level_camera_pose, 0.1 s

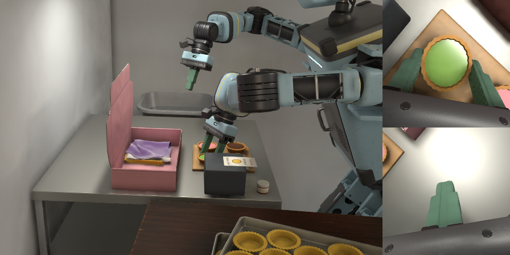R 6 407 1519, -26 91 -33, -80 -1 60, 0. L 71 553 1229, -33 93 -18, -47 0 88, 58. Base. Camera 580, 1 35 94, 100 -3 0
R502602630474591467420499560000 L518638557467593482453500588058 B500500500

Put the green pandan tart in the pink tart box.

L518638557467593482453500588068
